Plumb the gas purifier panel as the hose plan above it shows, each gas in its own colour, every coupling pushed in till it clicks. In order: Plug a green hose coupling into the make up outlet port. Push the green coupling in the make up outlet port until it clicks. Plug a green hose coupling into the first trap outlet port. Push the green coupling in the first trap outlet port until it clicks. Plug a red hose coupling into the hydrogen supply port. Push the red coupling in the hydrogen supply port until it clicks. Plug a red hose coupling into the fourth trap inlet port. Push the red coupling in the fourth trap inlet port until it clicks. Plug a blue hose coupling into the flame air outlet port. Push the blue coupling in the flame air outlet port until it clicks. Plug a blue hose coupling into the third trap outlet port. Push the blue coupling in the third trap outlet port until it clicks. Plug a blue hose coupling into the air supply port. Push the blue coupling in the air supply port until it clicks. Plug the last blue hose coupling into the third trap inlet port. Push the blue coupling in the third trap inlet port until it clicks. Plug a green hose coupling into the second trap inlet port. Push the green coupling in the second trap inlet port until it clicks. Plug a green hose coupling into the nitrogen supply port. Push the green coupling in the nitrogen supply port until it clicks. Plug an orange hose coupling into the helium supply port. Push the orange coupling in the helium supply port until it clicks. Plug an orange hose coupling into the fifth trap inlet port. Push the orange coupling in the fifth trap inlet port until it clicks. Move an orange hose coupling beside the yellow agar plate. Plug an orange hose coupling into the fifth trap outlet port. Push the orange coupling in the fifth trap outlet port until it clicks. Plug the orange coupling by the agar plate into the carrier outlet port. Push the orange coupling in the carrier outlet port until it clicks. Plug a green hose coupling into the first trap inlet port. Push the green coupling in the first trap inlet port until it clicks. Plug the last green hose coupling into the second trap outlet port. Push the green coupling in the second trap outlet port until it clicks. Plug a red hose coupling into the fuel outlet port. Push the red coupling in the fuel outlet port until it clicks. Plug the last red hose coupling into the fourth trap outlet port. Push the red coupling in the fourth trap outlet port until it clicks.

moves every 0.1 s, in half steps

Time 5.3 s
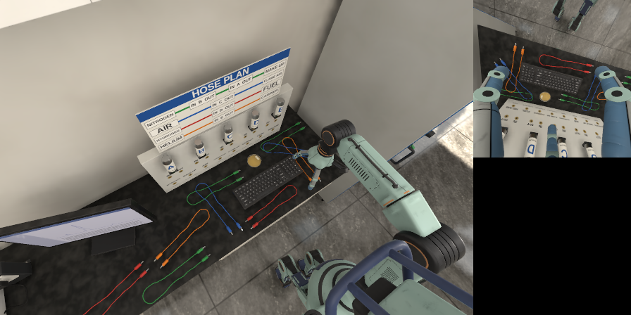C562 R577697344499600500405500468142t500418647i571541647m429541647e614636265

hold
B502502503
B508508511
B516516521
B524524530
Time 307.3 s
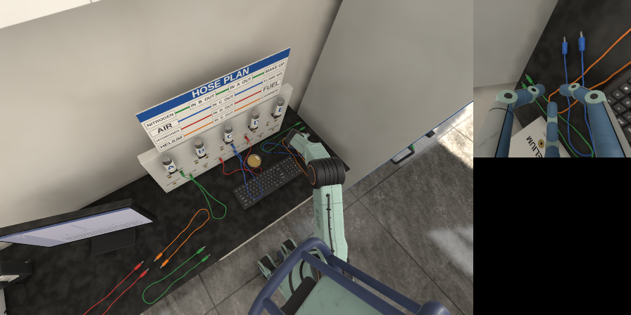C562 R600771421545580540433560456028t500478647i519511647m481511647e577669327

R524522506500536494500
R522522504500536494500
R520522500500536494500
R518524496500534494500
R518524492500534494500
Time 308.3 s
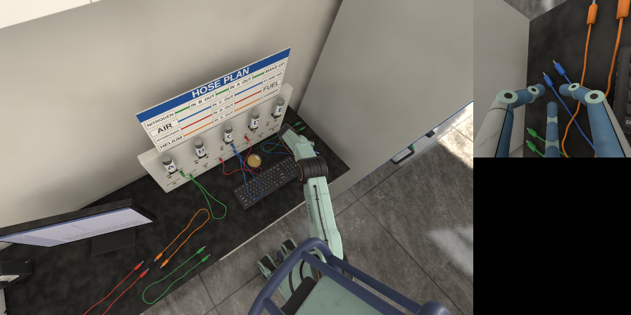C562 R610783415568573500427568505028t500478647i519511647m481511647e575695340

R510530472498530492500
R510532474496526494500
R508528478496518494500
R506522486496508496500
R504514492
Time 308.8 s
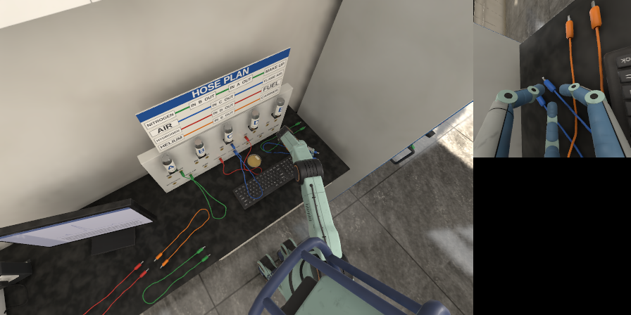C562 R613790409571569484433573517028t500478647i519511647m481511647e576706343

R502508496498502500500
hold
R500500500
hold
hold
hold
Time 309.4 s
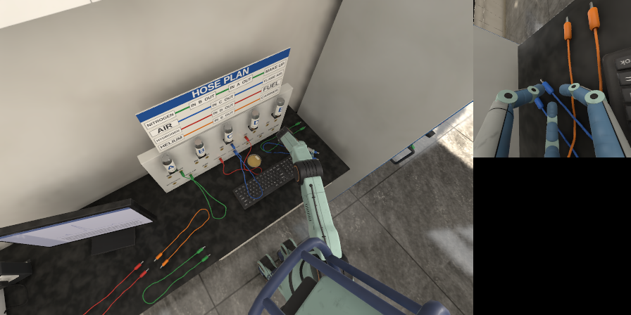C562 R613792408571568482434573517028t500478647i519511647m481511647e576707344

R520508504
R538516508500498500500
R546520512
R542520510500498500500
R526520506
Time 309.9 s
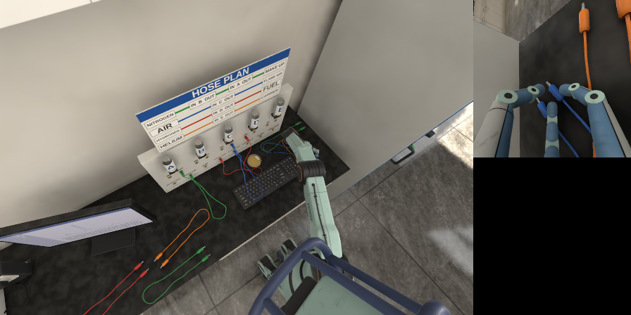C562 R623796410571568483433573516028t500478647i519511647m481511647e581711345

R508520502
R500518500
R500514500t500501500i499499500m501499500
R500512500t500505498i495497498m505498498
R502512500t500508497i491496496m509497496
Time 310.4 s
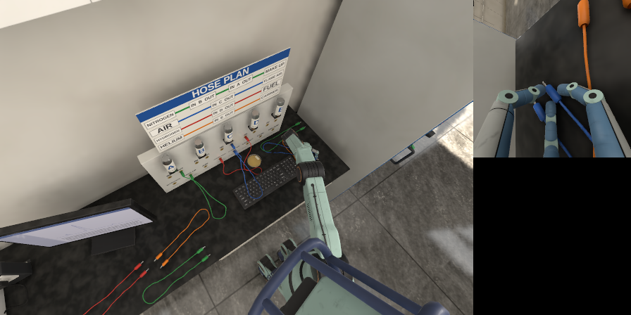C562 R623799410571568483433573516021t500481646i517507645m483507645e581714346

R502510500t500510495i487495494m513495494
R502508500t500508497
R500506498t500505498i491498496m509498497
R500508498i490499496
Ri491499497m509499497
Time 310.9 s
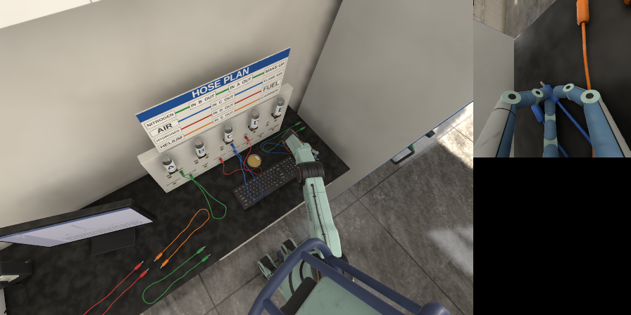C562 R623800410571568483434573516010t500487643i513503643m487503643e581715346

R502510498m509500497
hold
R502508498500500500500i491500497
R502502500
R502492500
R502480498
R502468498i490499495
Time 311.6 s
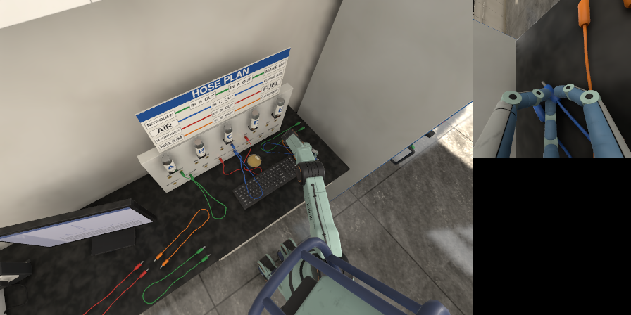C562 R623798410571568483434573516010t500489643i513504644m487504644e581713345

R500460500t500501500i490498495m510498495
R500460502
R500474500
R500490500m510499495
R500498500
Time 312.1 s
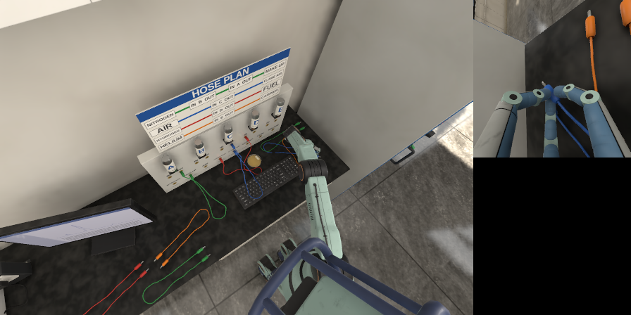C562 R623791410571568483434573516009t500489643i513504644m487504644e581707344

Rm511499495
Ri489499495
hold
R498498500500498498500i488498494m512498494
R496482500500492496500t500502499i487497493m513498494
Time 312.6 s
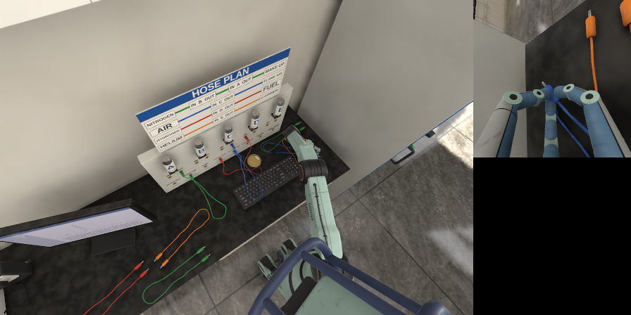C562 R623790410572568484434573515009t500489643i513505644m487504644e581707344

R492462500498486492500
R484442500498476486500
R478432500498470484500m514498493
R472426502500468484500
R470426502500466484500i486497493
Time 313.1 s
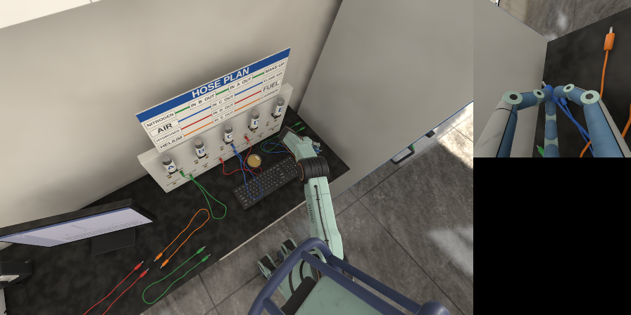C562 R619775411581559501441581500009t500490643i513504644m487505644e575690339

R468428502500466486500
R466428502500466486500i486498493
R462424502502466486500t500501500
R458422502504466486500
R458418504504466486500
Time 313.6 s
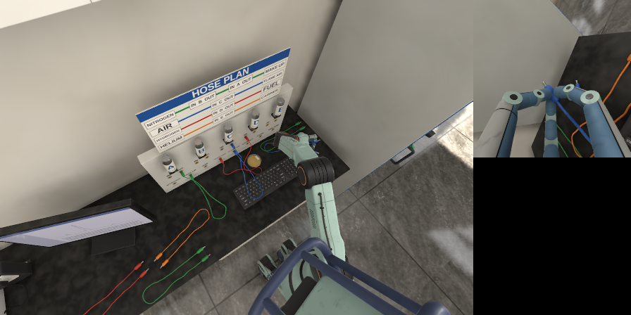C562 R609754412583547529456588484009t500490643i513505644m487505644e570671327

R456414504504466488500
R456408504504466492500
R456404506504464494500m515498493
R460400506502464496500
R462400504500464500500
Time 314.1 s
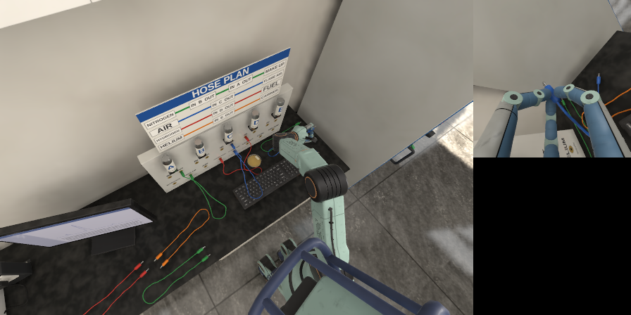C562 R597728415572539557470592475009t500490643i513505644m487505644e570654310

R466398504500464502500
R470398504502464502500
R476400504504464502500i485498493
R480404504506464500500
R486406504508464498500m515499493
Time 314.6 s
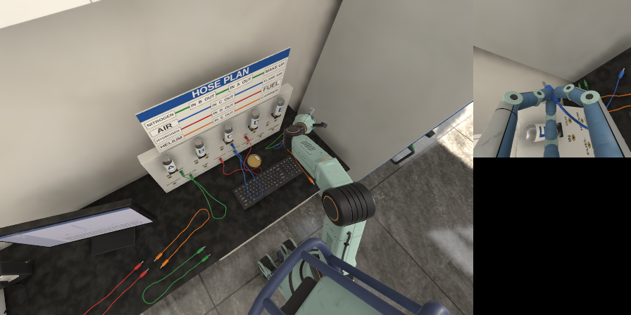C562 R589703416551539577478592469009t500490643i513505644m487505644e576641290

R490410502510464500500
R494414502512464500500t500499500i485498492m515498492
R496420502512464500500
R498420502510464500500
R502424502508466502500
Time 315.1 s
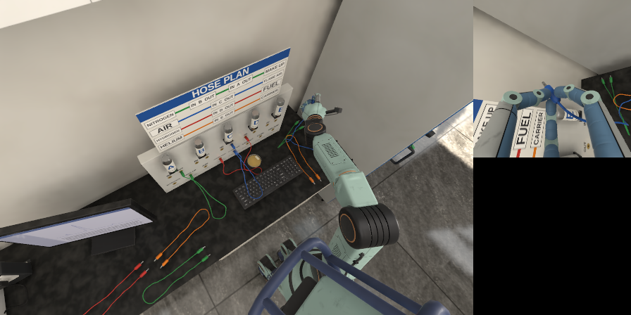C562 R585677417519529594490596473009t500489643i513505644m488505644e581635276

R504444500502472502500
R502460500500480500500
R498462504500484500500
R502468502498488500500
R504470500496488498500
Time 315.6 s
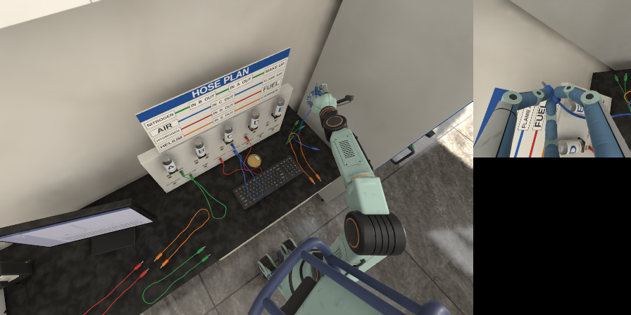C562 R585665418500528596495596472009t500489643i513505644m488505643e582634272

R502458500494486498500m515498492
R502446502494482498500
R504446502494482498500
R504452502494486498500
R502458502496490498500t500500501
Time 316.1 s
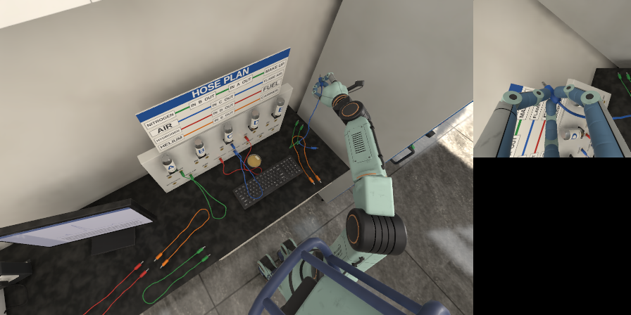C562 R586652418487534593502594466009t500489643i513505644m488505643e583634273

R502464500496492500500
R502470500496494500500i484498492
R502474502498494498500
R502476502
R502476500500496500500m516498492
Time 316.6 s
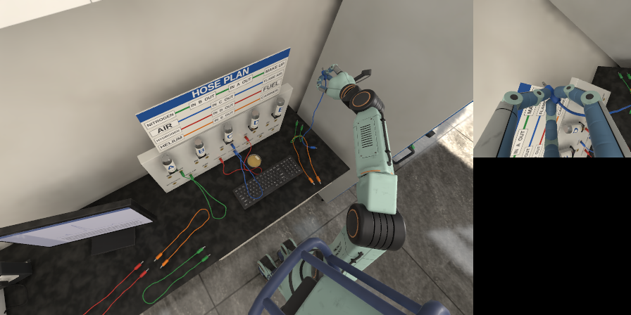C562 R586644418482536591505593464009t500489644i513505644m488505643e584635276

R502474498500494500500
R502474500
R502474500500496500500
R500474500500496500500
R502474500500496500500
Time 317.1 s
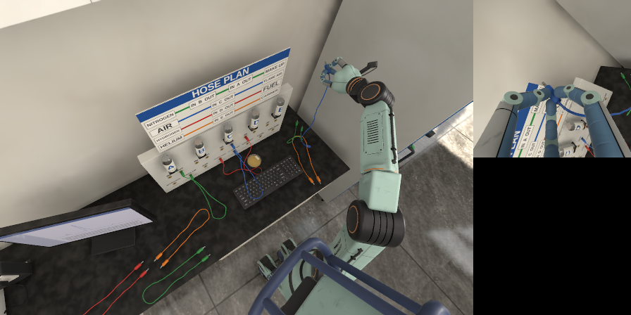C562 R587637418478537591506593464009t500489644i513505644m488505643e585635278

R502474500500494500500
R502474500502494500500
R502474502502496500500t500499500
R502470502502496500500
R502466500504494498500
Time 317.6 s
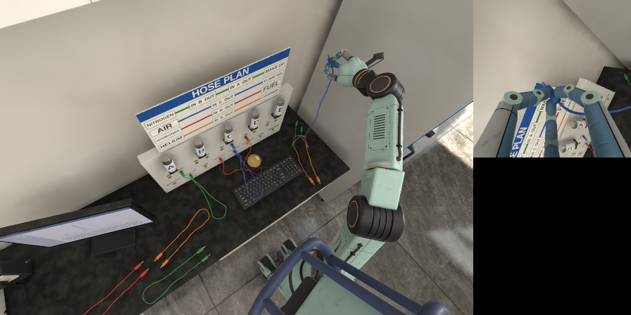C562 R587630418475536590508593465009t500489644i513505644m488505643e587636282

R502456500506492498500
R502446500506490498500
R502448502506490498500
R502458502506490498500
R500472500
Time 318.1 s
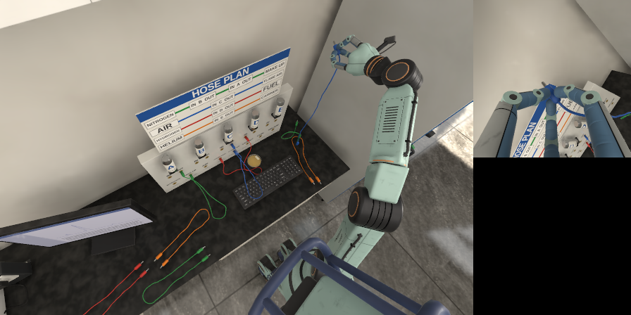C562 R587617418467532589514595471010t500488644i513505644m488505643e590639288

R500488500502498500500
hold
R500500500
hold
hold
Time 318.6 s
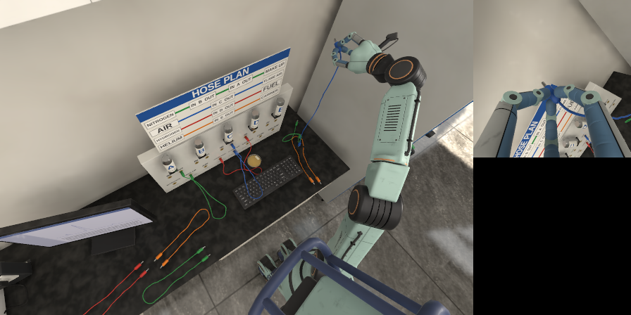C562 R587615418467531589514595472010t500488644i513505644m488505643e591639289

hold
hold
hold
hold
hold
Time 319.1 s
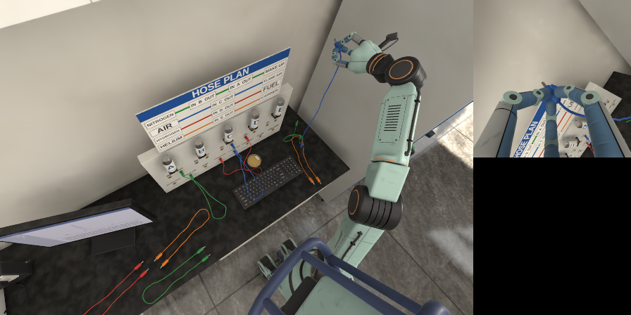C562 R587615418467531589514595472010t500488644i513505644m488505643e591639289

hold
hold
hold
hold
hold
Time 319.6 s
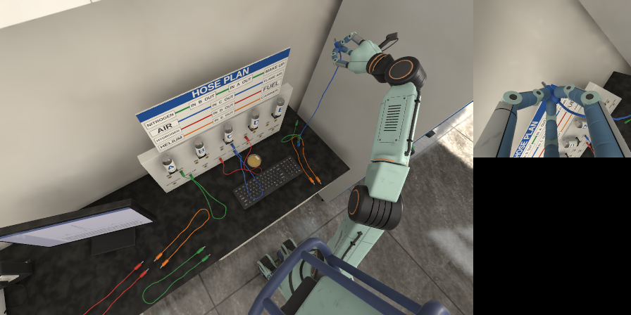C562 R587615418467531589514595472010t500488644i513505644m488505643e591639289

hold
hold
hold
hold
hold
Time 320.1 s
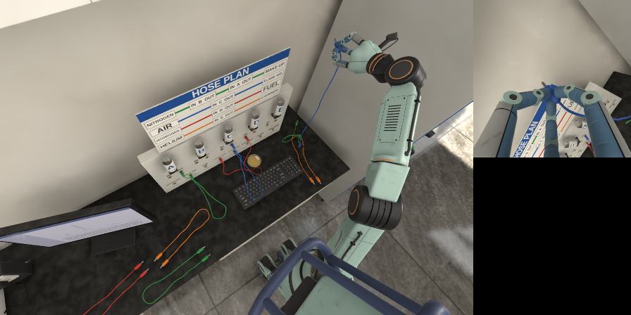C562 R587615418467531589514595472010t500488644i513505644m488505643e591639289

hold
hold
R486500482496494500500
R470500462492488498500
R454498444488480496500
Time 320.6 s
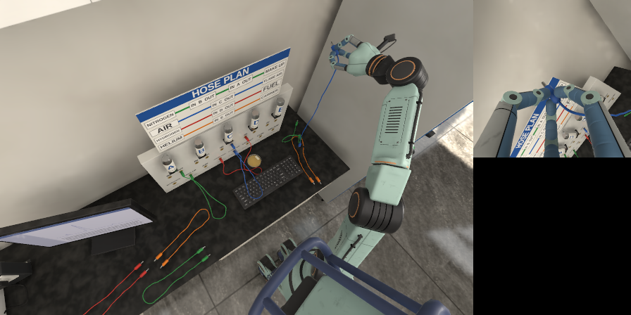C562 R583616412462535585516594469010t500488644i513505644m488505643e590638287

R442500432486474496500
R436500426486472496500
R436500426486470494500
R436500426486470492500
R436502428486470490500
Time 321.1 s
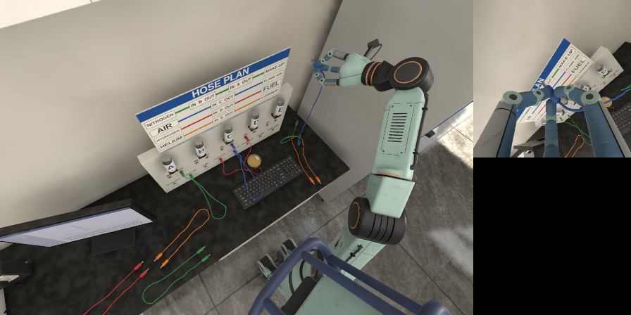C562 R565616392444547568531588464010t500488644i513505644m488505643e587636280

R438502430486468490500
R440500432488466490500
R440500432490466490500
R440500432490468490500m515497492
R440500432490466490500
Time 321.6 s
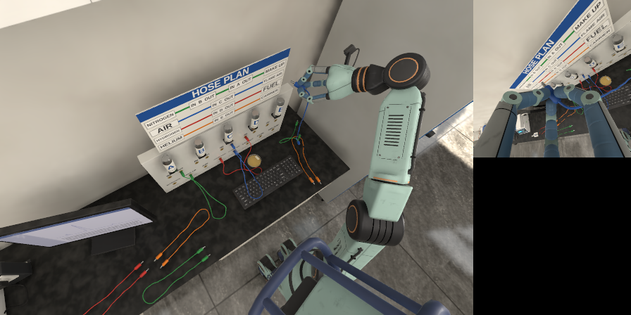C562 R548617373433559545549581468010t500488644i513505644m488505643e585635279

R440500432492466490500
R438502432494466492500
R438500430496464494500
R436500428498464494500
R436502428498466496500
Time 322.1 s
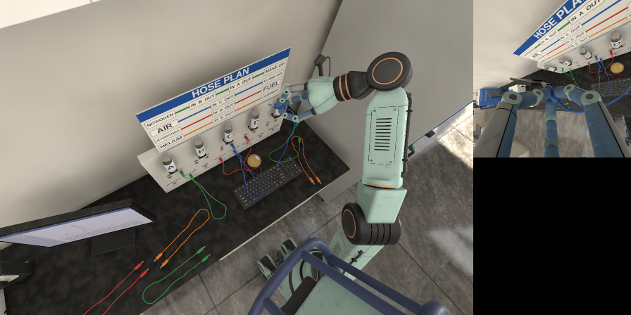C562 R533617355427565522562576482010t500488644i513505644m488505643e582635278

R434502426498466498500
R436502428498468500500
R434502428498466502500
R436502428498466504500
R434502428500466504500i484498491
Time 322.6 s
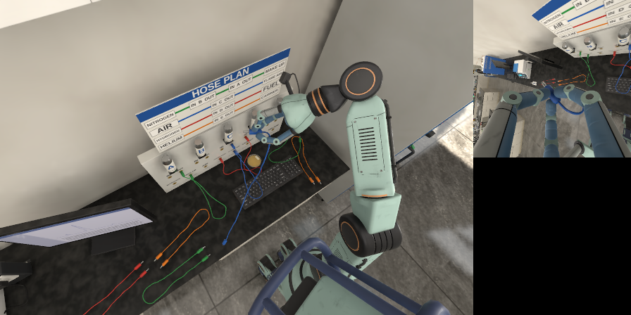C562 R513618333424565496565576503010t500488644i513505644m488505643e580634273

R436502428500466504500
R436502428500464504500
R438502432500466504500i484498492
R438504436500466506500
R442504438502466506500
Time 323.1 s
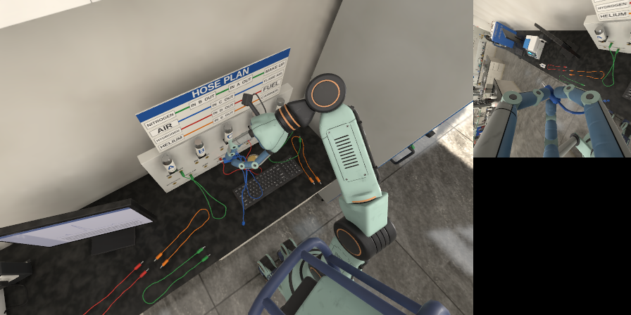C562 R496619313427563473558578524010t500488644i512505643m488505643e577635273

R444506440502466506500
R446510442502464506500
R448522446502464506500m516498492
R454540456500468502500
R476566482496476498500
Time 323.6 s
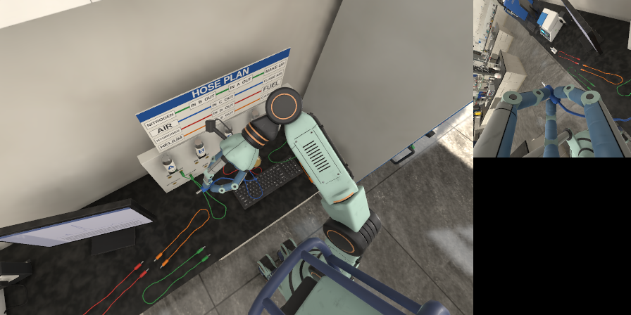C562 R484624299436561454546579541010t500488644i512505644m488505643e571636275

R502586514492486494500
R522590538494494494500
R532586554498502496500
R534586558500508498500
R530580554500510498500
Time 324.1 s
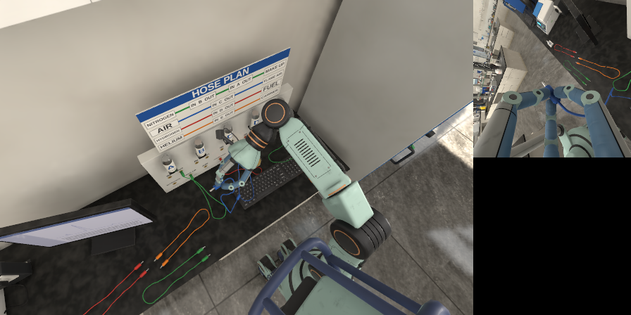C562 R490650310439561449547579538010t500488644i512505644m488505643e575635273

R518550534
R506516512
hold
hold
hold
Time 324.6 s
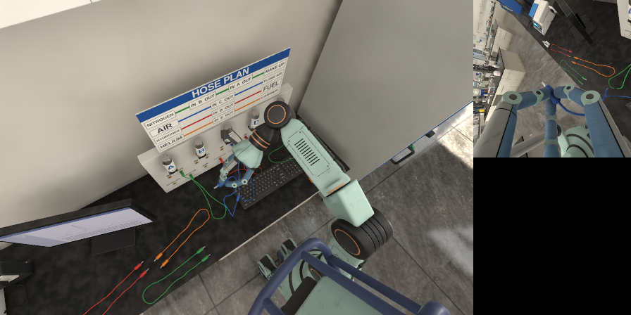C562 R491654313439561451549579538010t500488644i512505644m488505643e576635273

hold
Ri485498492
hold
R502510506500502500500
R508544526500510500500
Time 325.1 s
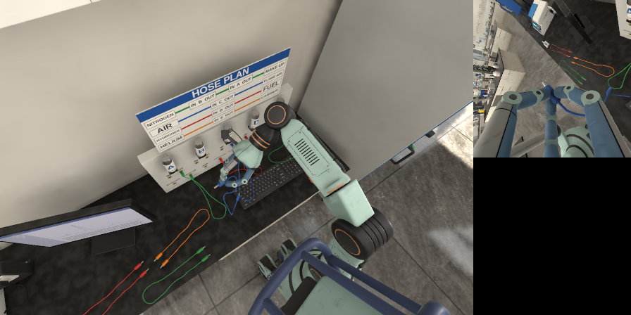C562 R492656314438561452549579537010t500488644i513505644m488505643e576635273

R512576544500518500500
R512592550500522500500
R506594548502522498500
R502596544504524496500
R496598542504526494500
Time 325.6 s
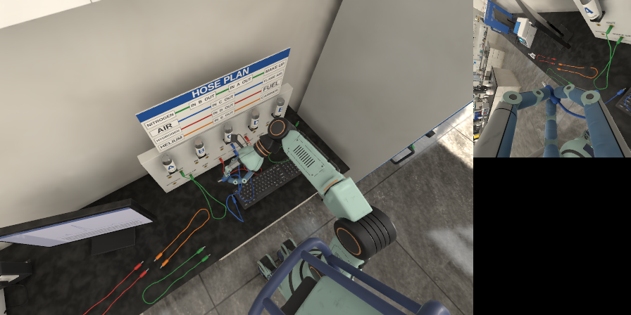C562 R493682328430562466557578526010t500488644i513505643m488505643e577635273

R492598540504526492500
R490598540504526490500
R486598538504530488500
R482596536504532488500
R478594534504534488500
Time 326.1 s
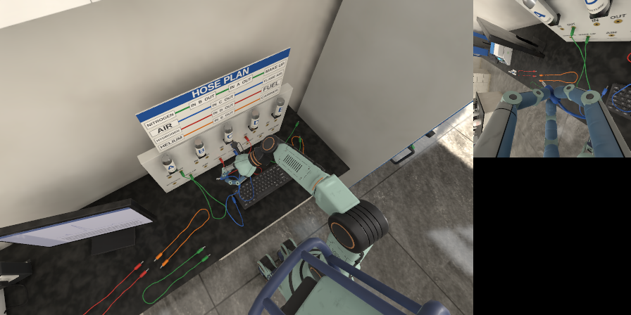C562 R489709339429570486569572511010t500488644i513505643m488505643e575636277

R476594536502534486500
R474592534502534484500
R472592534502536484500
R472592534502536486500
R470590536500536486500
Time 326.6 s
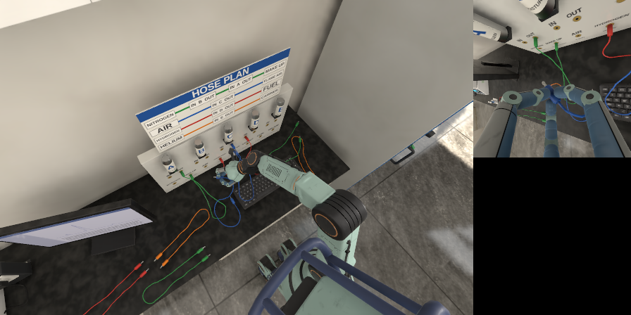C562 R483735350439579508578562487010t500488644i513505643m488505643e567640285

R468590536500536488500
R468586536502538492500
R470578534504538494500
R470574532506538498500
R470570532508538502500
